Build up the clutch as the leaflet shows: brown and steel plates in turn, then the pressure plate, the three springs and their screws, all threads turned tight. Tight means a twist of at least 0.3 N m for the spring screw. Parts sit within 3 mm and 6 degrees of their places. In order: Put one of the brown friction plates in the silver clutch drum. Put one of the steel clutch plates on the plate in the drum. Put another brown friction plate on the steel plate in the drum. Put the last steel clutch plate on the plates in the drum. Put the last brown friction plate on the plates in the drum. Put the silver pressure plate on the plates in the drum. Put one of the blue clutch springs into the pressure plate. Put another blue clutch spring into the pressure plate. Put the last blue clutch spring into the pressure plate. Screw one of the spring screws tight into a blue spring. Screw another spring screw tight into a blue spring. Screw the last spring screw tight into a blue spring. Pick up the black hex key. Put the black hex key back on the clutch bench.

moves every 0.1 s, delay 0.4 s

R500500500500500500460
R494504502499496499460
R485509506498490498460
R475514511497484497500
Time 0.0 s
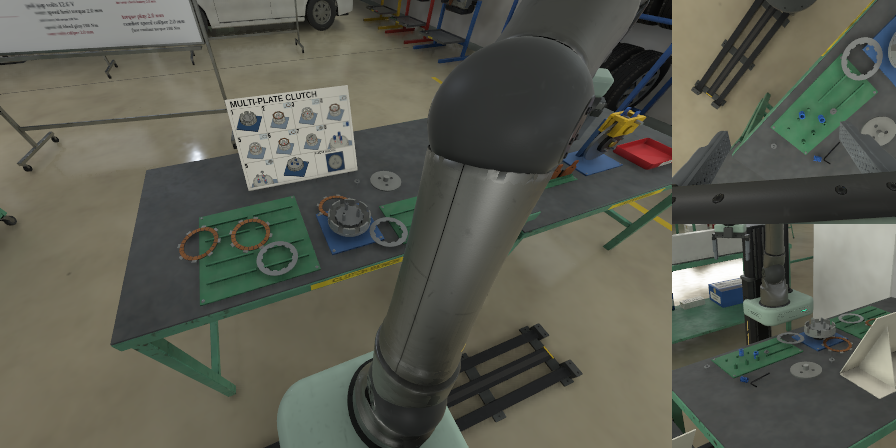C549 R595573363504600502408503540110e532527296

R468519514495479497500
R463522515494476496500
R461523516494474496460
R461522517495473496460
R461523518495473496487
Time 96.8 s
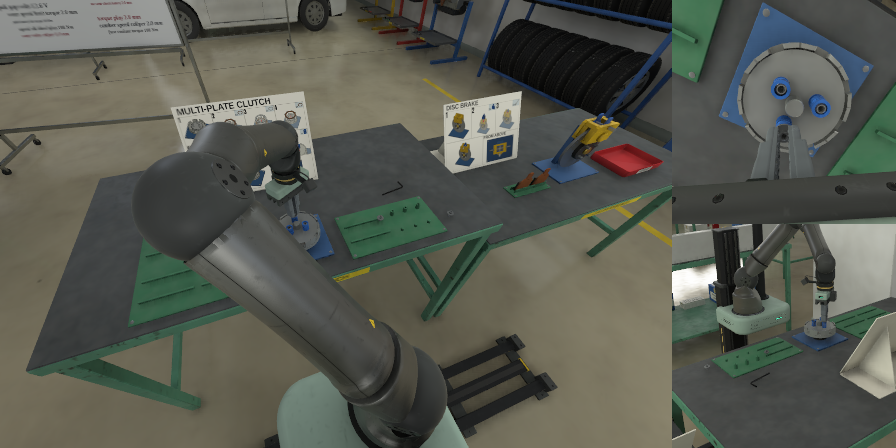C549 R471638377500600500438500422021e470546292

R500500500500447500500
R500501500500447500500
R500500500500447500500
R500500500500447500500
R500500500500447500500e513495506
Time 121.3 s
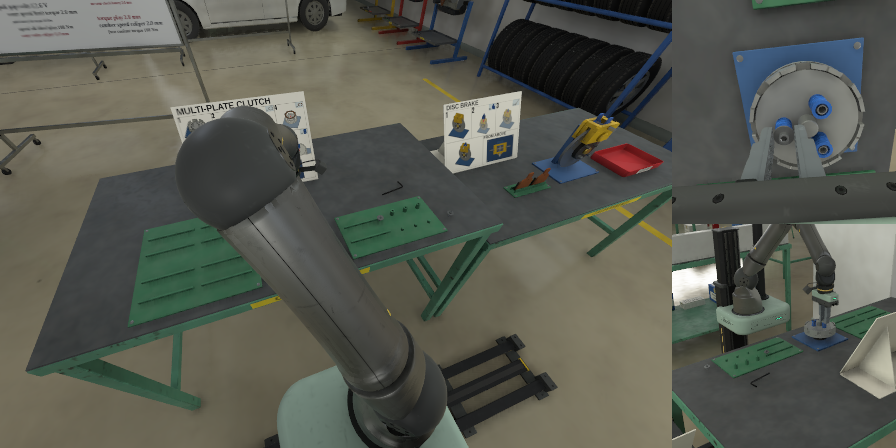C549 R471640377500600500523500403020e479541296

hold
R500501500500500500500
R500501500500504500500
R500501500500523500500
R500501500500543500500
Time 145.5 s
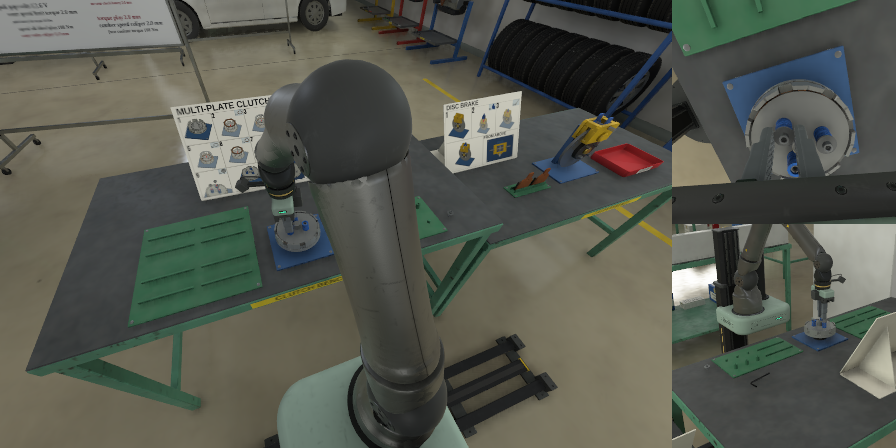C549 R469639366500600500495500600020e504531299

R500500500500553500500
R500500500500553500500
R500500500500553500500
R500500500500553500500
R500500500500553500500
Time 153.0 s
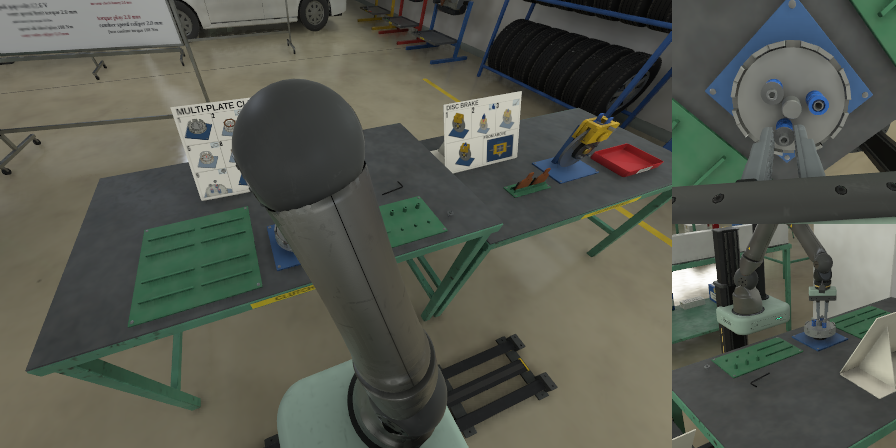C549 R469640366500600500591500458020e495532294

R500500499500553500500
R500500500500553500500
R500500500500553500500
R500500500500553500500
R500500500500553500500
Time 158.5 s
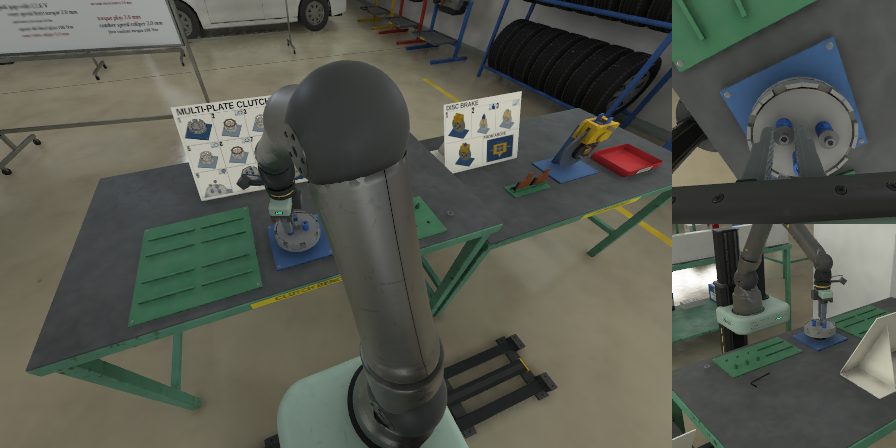C549 R469640366500600500509500600020e504531299

R500500500500550500500
R500500500500550500500
R500500500500550500500
R500500500500550500500
R500500500500550500500
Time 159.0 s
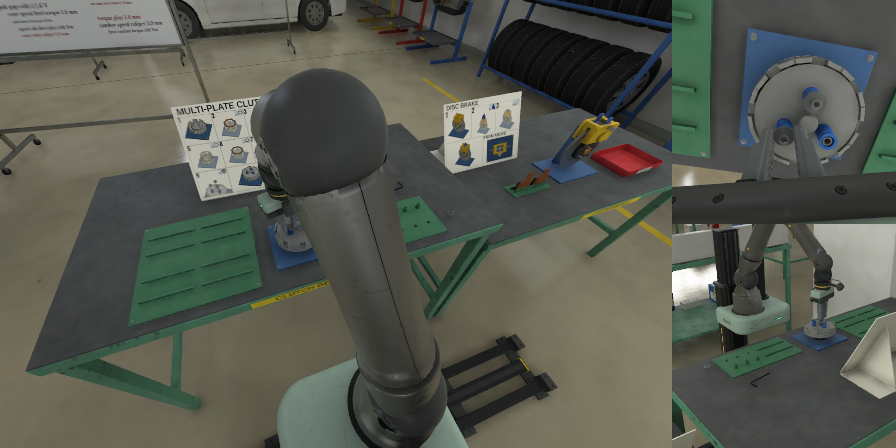C549 R469640366500600500587500548020e500531296

R500500500500550500500
R500500500500551500500e487504493
R500500500500551499500
R500500500500550499500
R500500500500550500500
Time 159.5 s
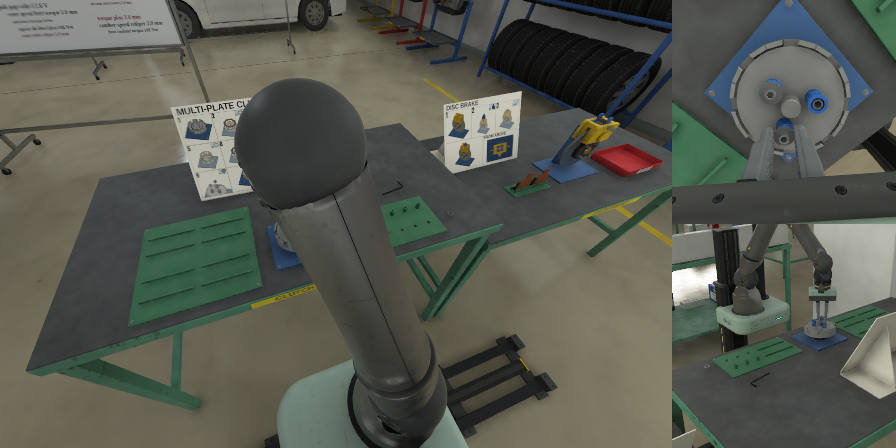C549 R469640366500600500590500456020e495532294

R500500500500550500500
R500500500500551500500
R500500500500547500500
R500500500500528500500
R500500500500510499500
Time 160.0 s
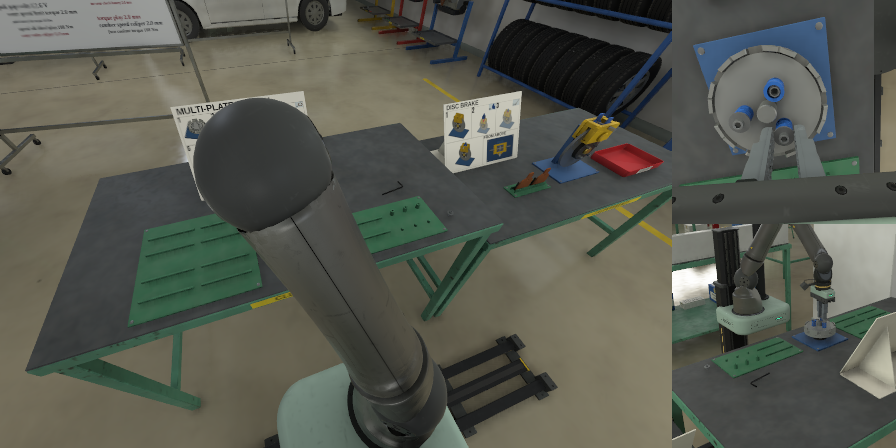C549 R469640366500600500515500401020e489534291

hold
hold
R500500500500496500510
R500500500500490500507
R500500500500476501500
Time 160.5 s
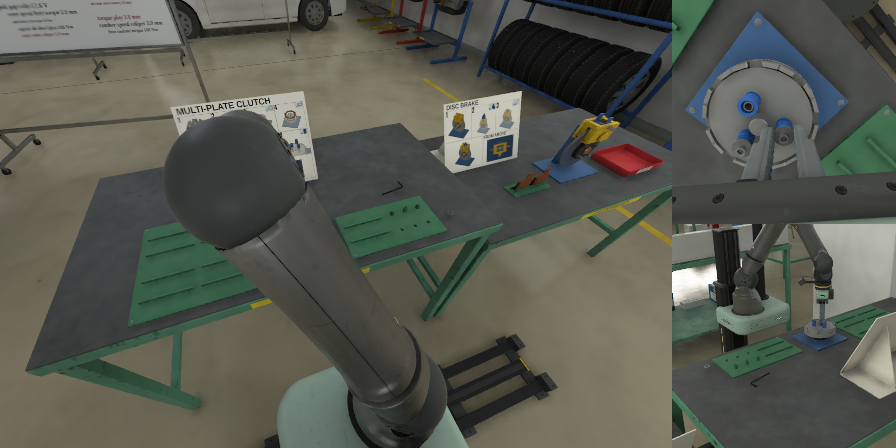C549 R469640366501600499460500408020e483536288

R500500499500463501500e510495503
R500500500500458500500
R500500500500457500500
R501500500500457500500
R500500500500457500500
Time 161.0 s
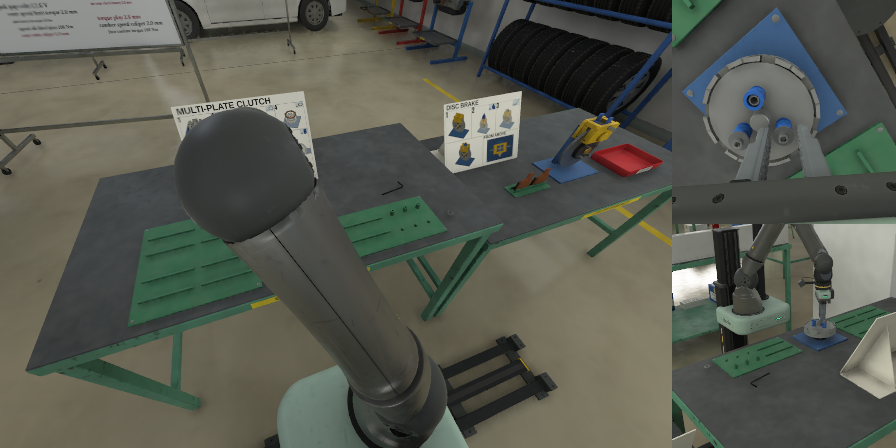C549 R469640366500600500486500401027e485535289

R499500500500457500500
R500500500500460500500
R501500500500476500500
R500500500500492500500
hold
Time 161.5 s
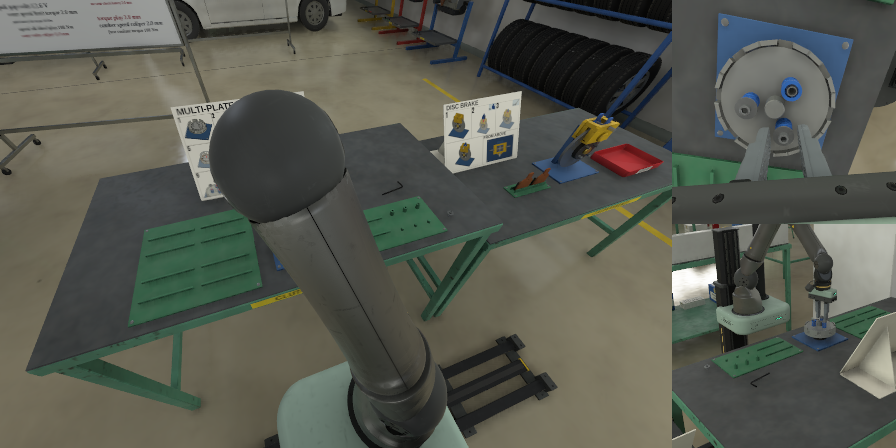C549 R469640366500600500564500423027e491533292

hold
R500500500500508500473
R500500500500517500500
R500500500500529500500
R500500500500540500500
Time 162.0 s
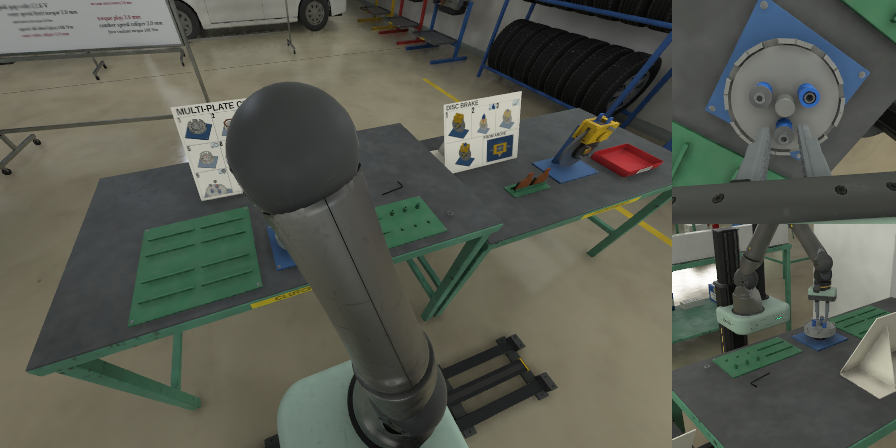C549 R469640366500600500584500445027e494532293

R500500500500544500500e487504494
R500500500500541500500
R500500499500526500500
hold
hold
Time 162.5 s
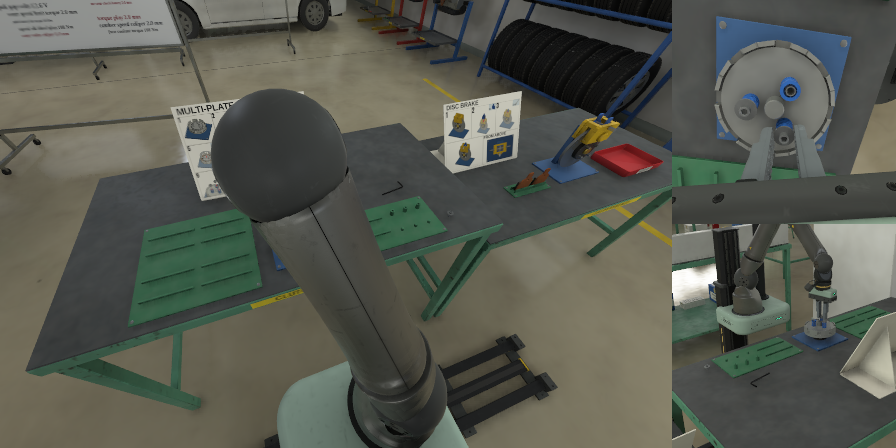C549 R469640366500600500547500412020e491533292

hold
R501500500500500500510
R501500500500500500507
hold
hold
hold
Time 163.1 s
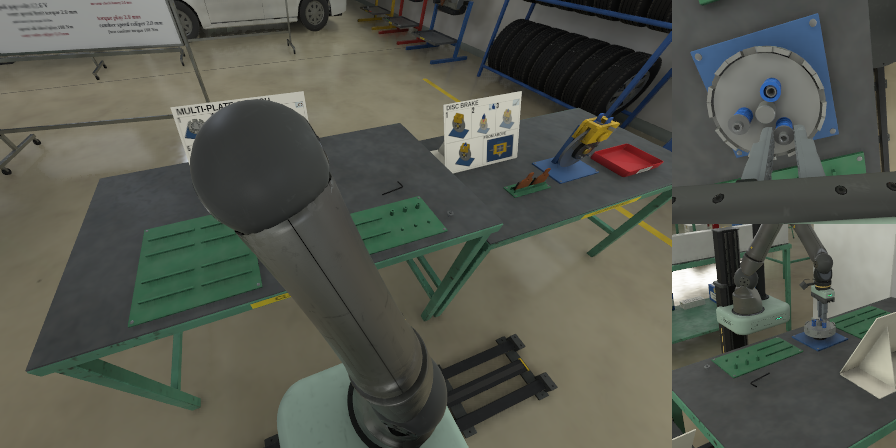C549 R469640365500600500517500401019e488534290

hold
R500488500
R503476500500497500500
R515476503500487500500
R528484507500476500500
R540494511499466500500
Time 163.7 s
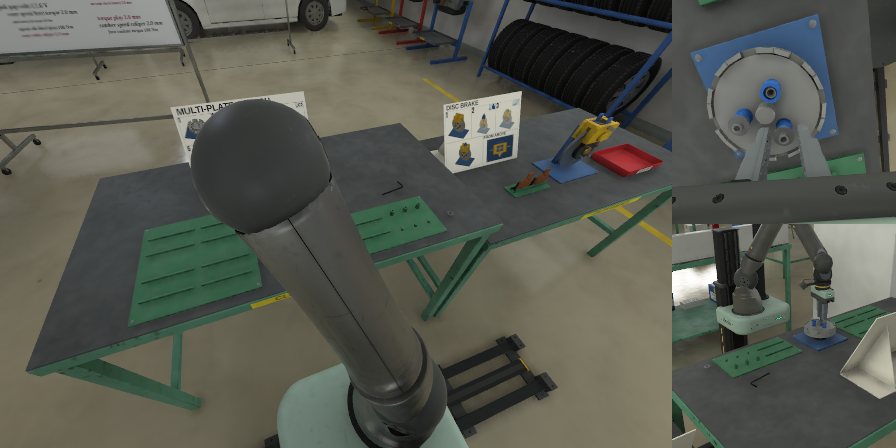C549 R469639365500600500517500401026e488534290

R549500512499459500500
R552503513500457500500
R552503513500456500500
R552503513500455500500
R552503513500455500500
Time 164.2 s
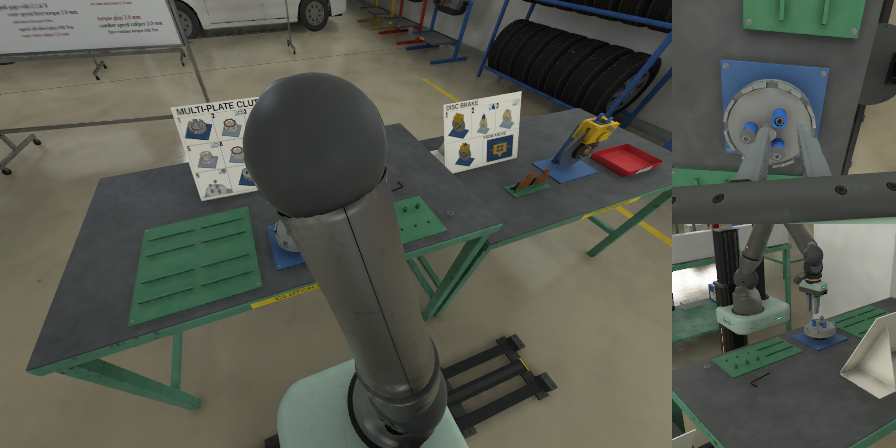C549 R483631369500600500556500417026e498530290

R553503512500456500500
R552503513500456499500
R552503513501457500500e512504516
R552503513500458500500
R552503513500460499500
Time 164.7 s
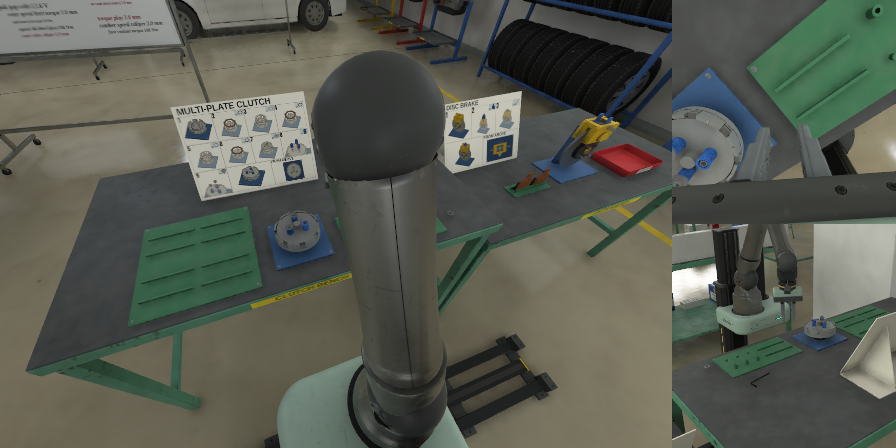C549 R512632376500600499599500487026e509529297

R552503513500462500500
R552503513500464500500
R552503513501464500500
R552503513501464500500
R552503513500464499500
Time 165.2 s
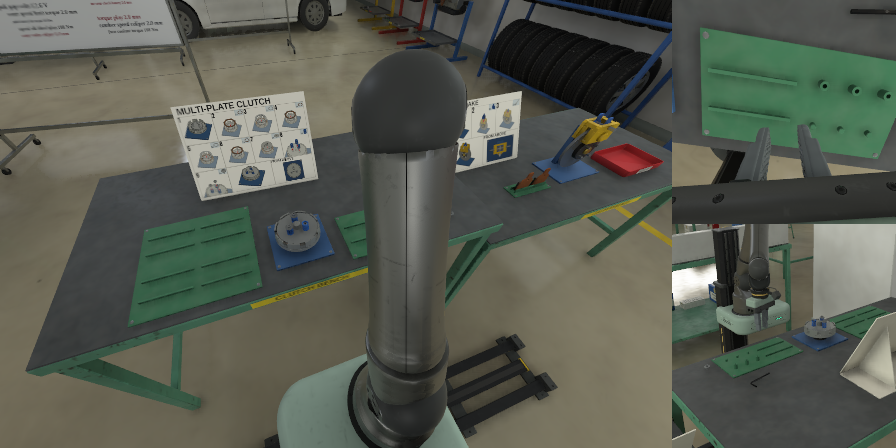C549 R542634384500600499579500562026e518531307

R552503513500464499500
R551503512501465500500
R548503511501468500500
R542503511500471500500
R531508508500478500500
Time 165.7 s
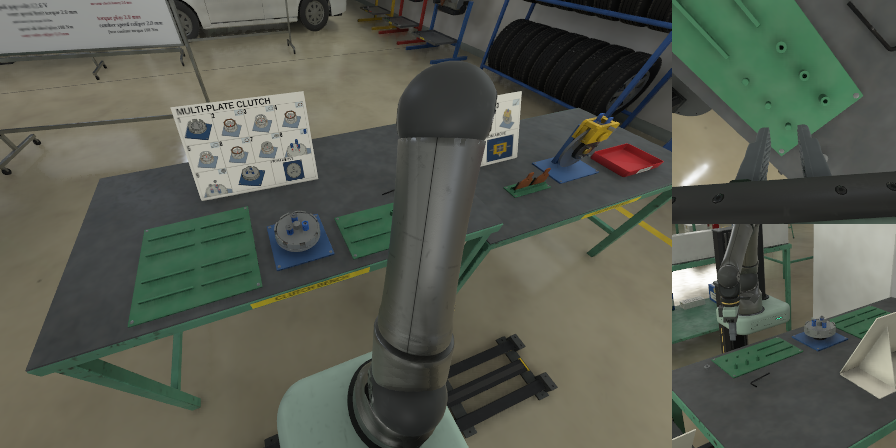C549 R570636391500600499521501598026e531537318

R520514505500486500500e511511511
R509517503501493500500
R502517501
R500510499
R500503500
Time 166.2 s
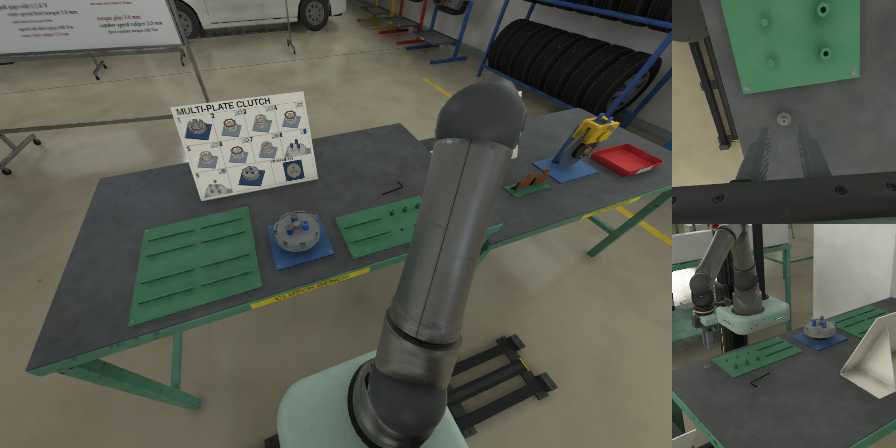C549 R592639396500600499470501595026e546544327

hold
hold
R501509500500500500492
R503517500
R504520500
R503518500
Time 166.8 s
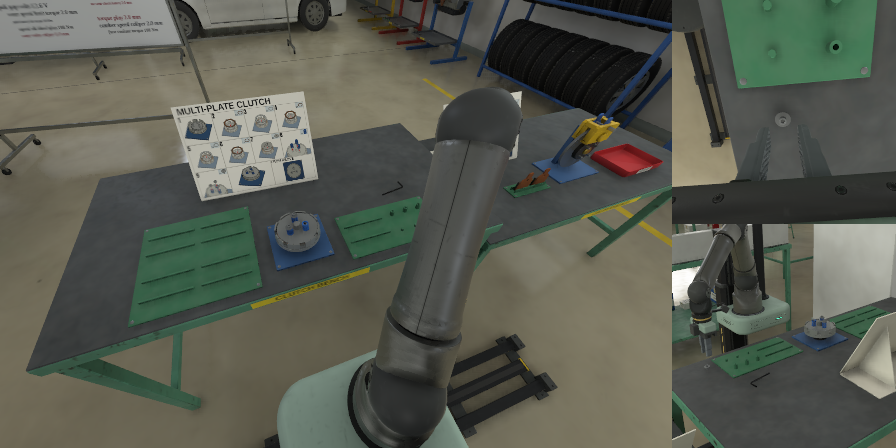C549 R594645397500600500466500594026e548547329

R501515500
R500512500
R500508500500500499500
R500506500
hold
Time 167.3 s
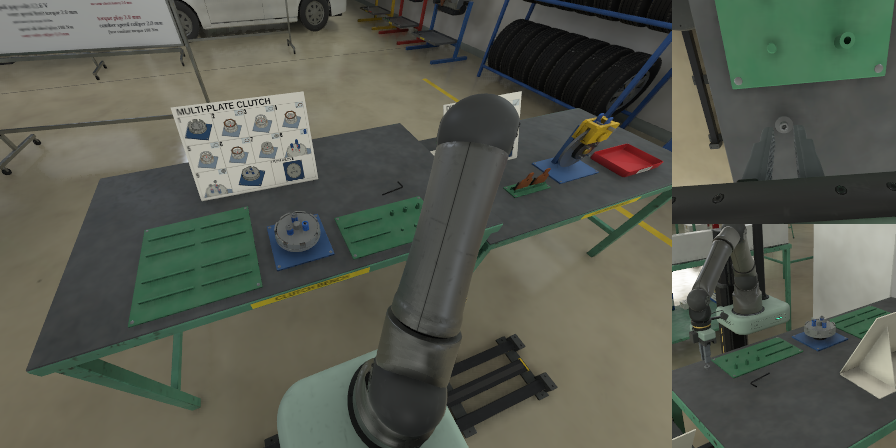C549 R595652397500600500466500594018e550550332

hold
R500500500
hold
R500500500500500500481
hold
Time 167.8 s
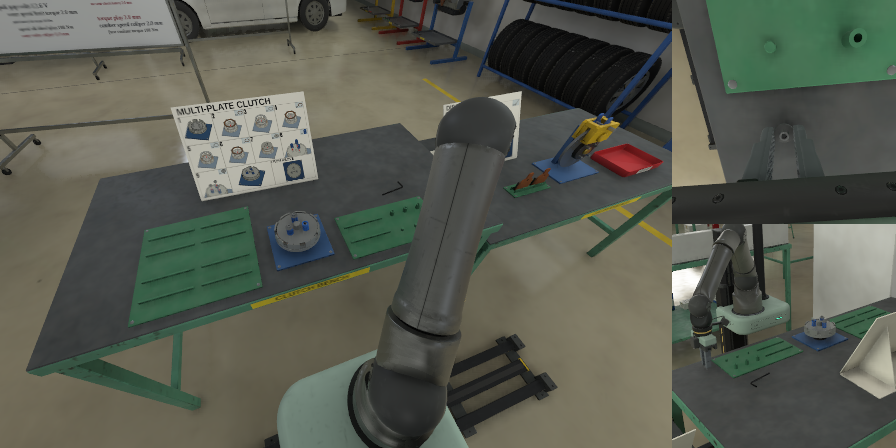C549 R595657397500600500466500594018e550552334

hold
hold
hold
hold
hold
hold
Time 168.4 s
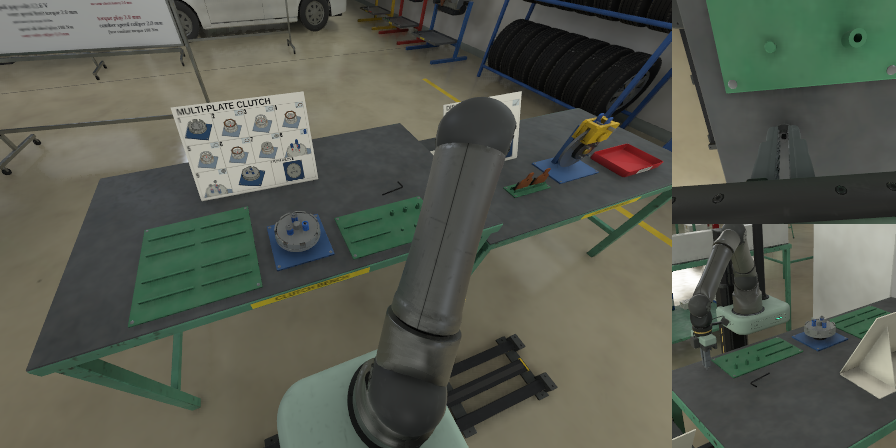C549 R595657397500600500466500594008e550552333

R500501500
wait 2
R500489500
R498478499
R488474497500498500500
R476478495500495500500
R463484491500491500500
R454489489500489500500
R450491489499489500500e476483482
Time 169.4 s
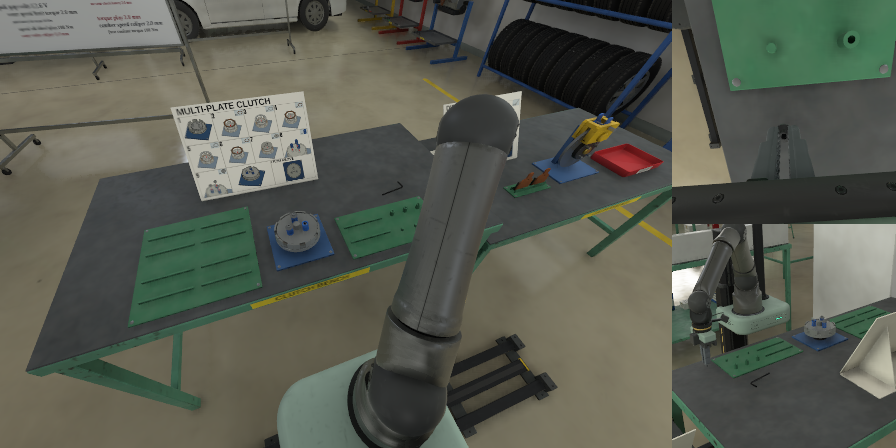C549 R595652397501600500466500594008e549550332

R451492489499489500500e477485482
R451492488499489500500e481486481
R451492488500489501500e483487480
R451492489500489501500
R451492489500489500500
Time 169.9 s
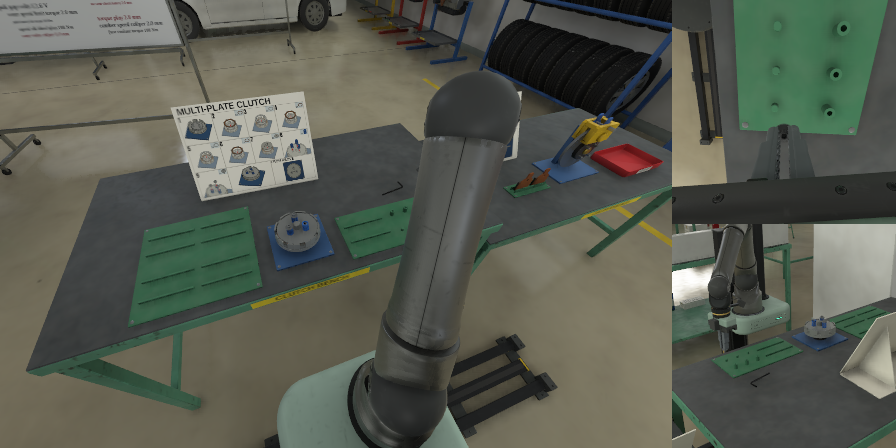C549 R574643392501600500451500587008e539539322

R451492489500489500500
R451492489499489500500
R451492489499489500500
R450492488500489500500
R451491488500489500500
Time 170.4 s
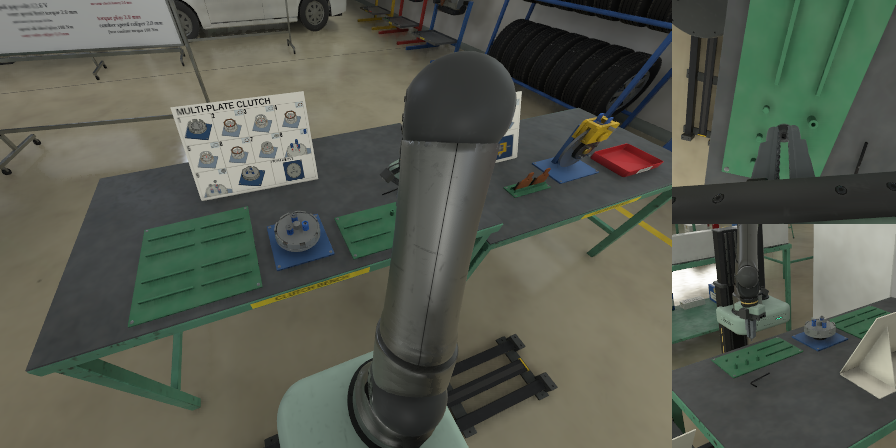C549 R547639385501600500434500575008e529532310

R451492489500489501500
R451492489500489501500
R451492489500489500500
R452492489500489500500
R454492490499490500500
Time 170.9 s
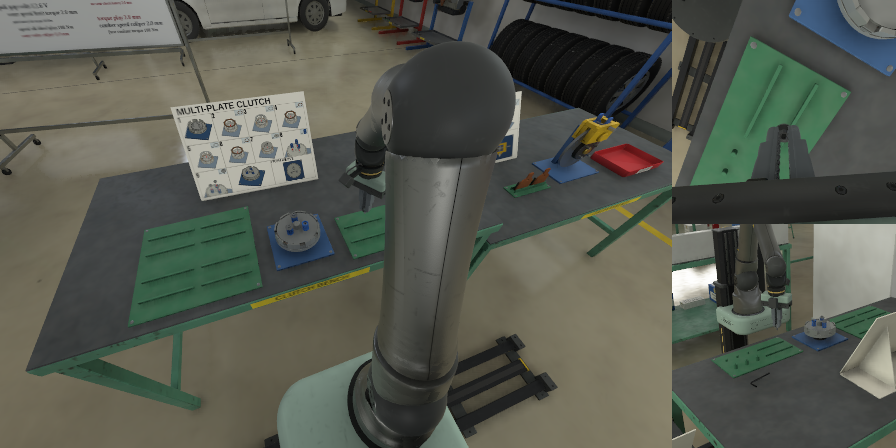C549 R520634379501600500419501559008e523529302

R458493490499491500500
R463496491500491500500
R473501494500494501500
R482507496500496501500
R491512498
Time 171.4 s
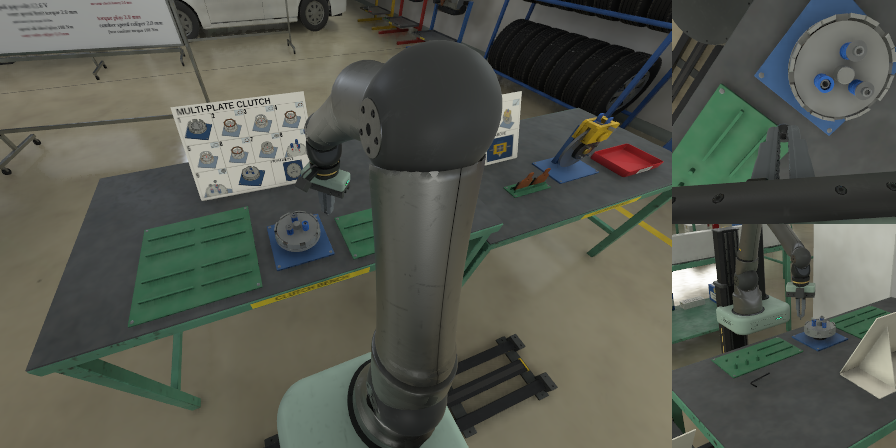C549 R493630373501600500409501541008e518528298

R498514499
R500509501
hold
R500500500
hold
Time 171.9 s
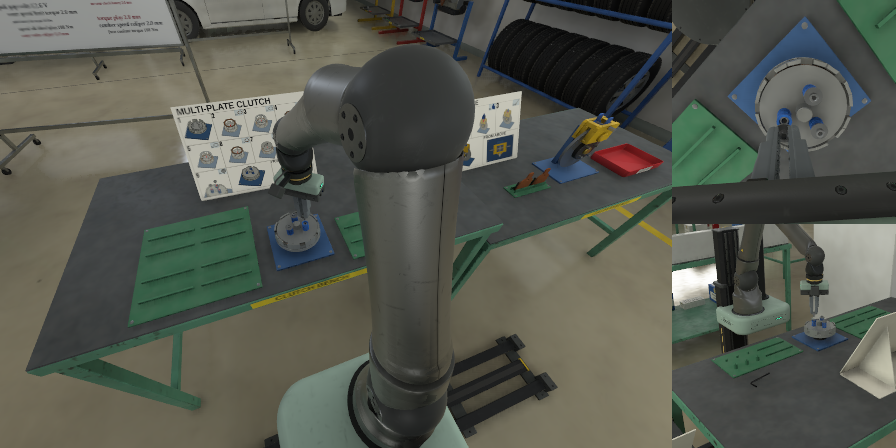C549 R480631369501600500405501532008e515528299

hold
R501501499
R501502499
R500504500
R500506500
R500507500
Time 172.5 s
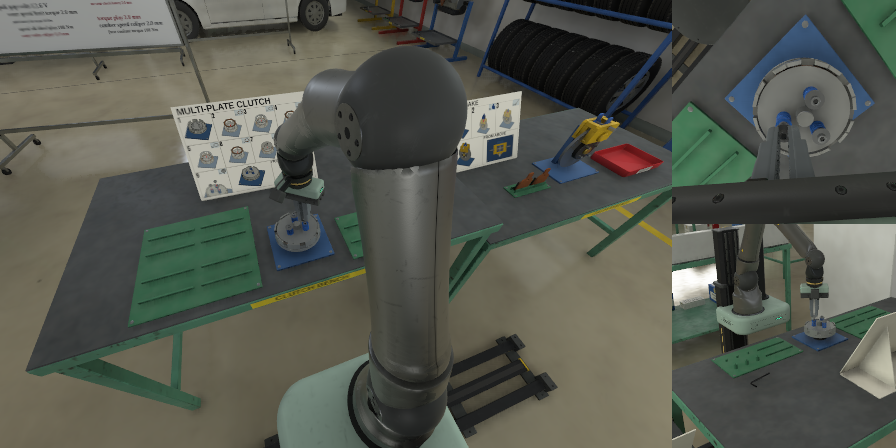C549 R480634369501600500405500532008e514529300

R500506500
hold
R500501499
hold
hold
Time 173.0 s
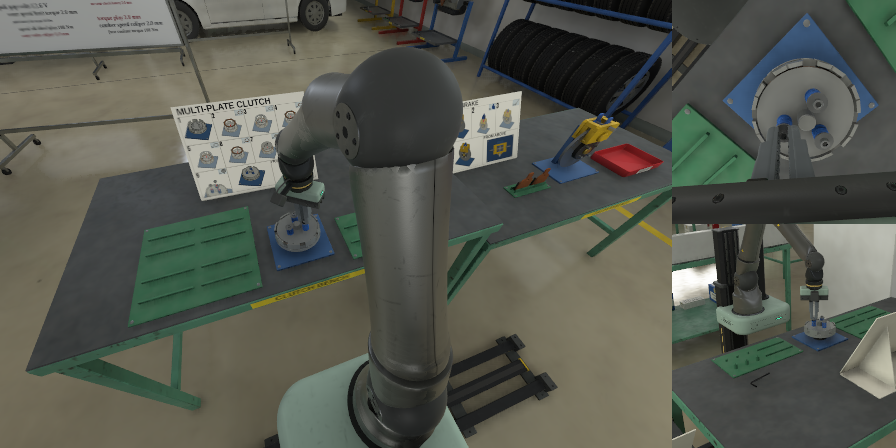C549 R480637369501600500405500532008e514529301

R500501499500522500500
R500501499499543500500
R500501499499550500500
R500501499500551500500
R500501499500552500500e491500496
R500501499500552500500
R500501499500551500500
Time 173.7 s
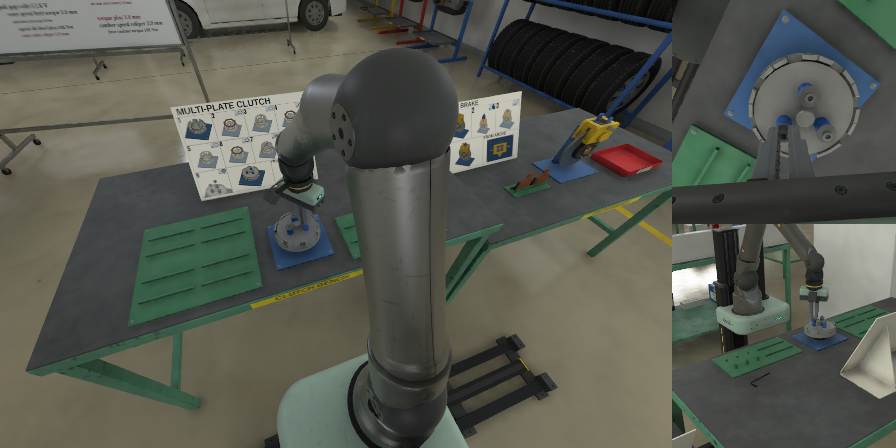C549 R480637369500600500420500560008e513530301

R500501499500551500500
R500501499499551500500
R500501499499551500500
R500501499500551500500
R500501499500552500500
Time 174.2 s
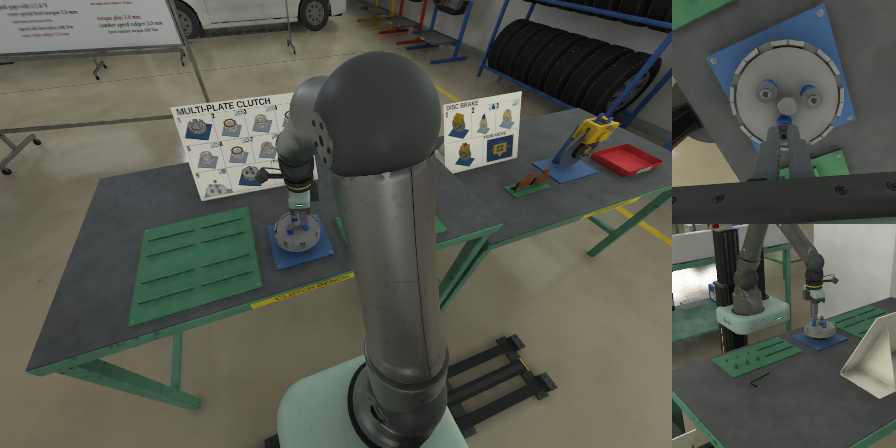C549 R480637369500600500505499600008e509530299

R500501499500552500500
R500501499499551500500
R500501499499550500500e489502497
R500501499500551500500
R500501499500551500500
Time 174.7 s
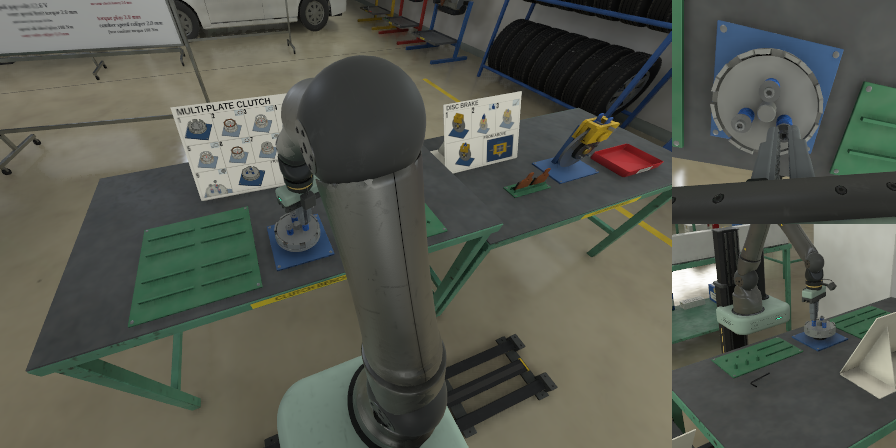C549 R480637369500600500586500552008e506530298

R500501499500551500500
R500501499500551500500
R500501499500551500500
R500501499499551500500
R500501499499551500500
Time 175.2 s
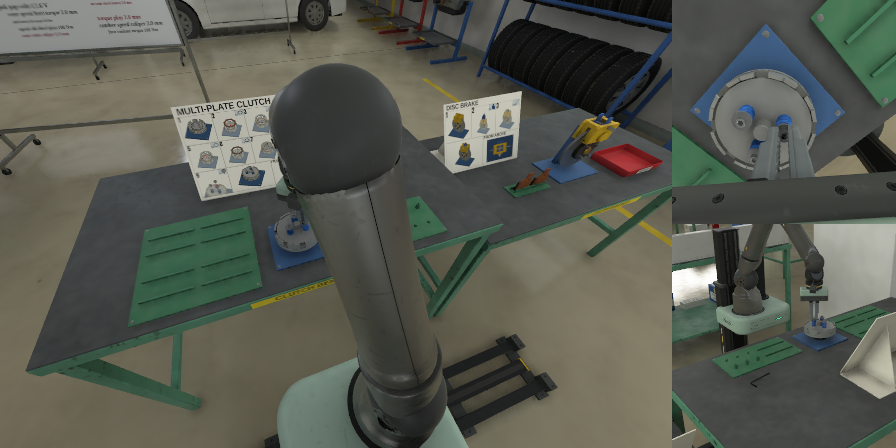C549 R480637369500600500591500458008e502531296

R500501499500550500500e485504495
R500501499500550500500
R500501499500551499500
R500501499500547499500
R500501499500529500500
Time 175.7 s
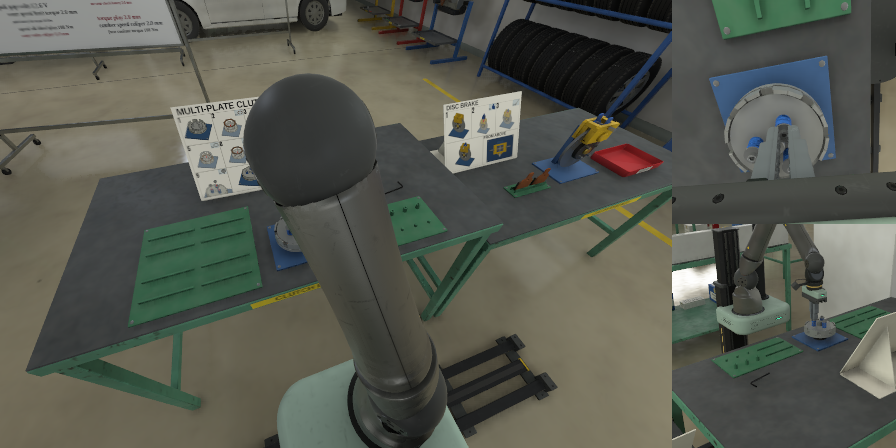C549 R480637369500600500515500401008e497532294

R500501499500510500500
hold
hold
R500500500500500500500
hold
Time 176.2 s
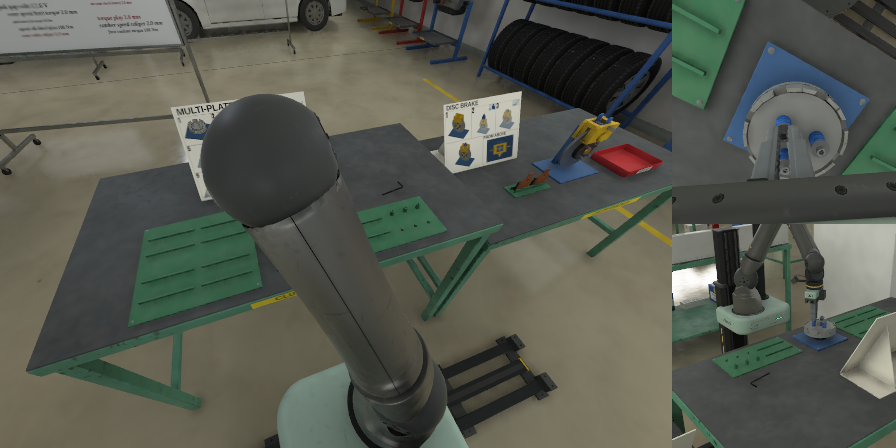C549 R480638369500600500438500422008e490534291

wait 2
R500501500500496500519
R500501499499489500500
R500501499499473500500
R500501500500457500500
R500501500500450500500
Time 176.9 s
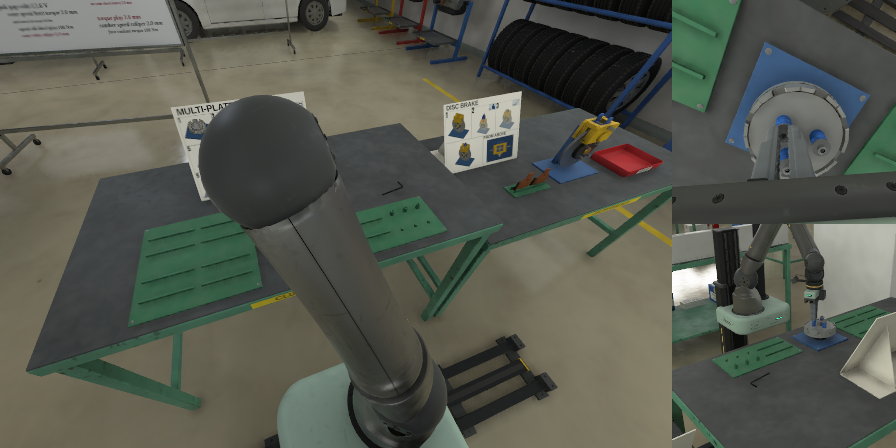C549 R480638369500600500437501423008e489534291

R500500500500450500500
R500500501500450500500
R500500500500450500500
R500500500500450500500
R500500500499450500500
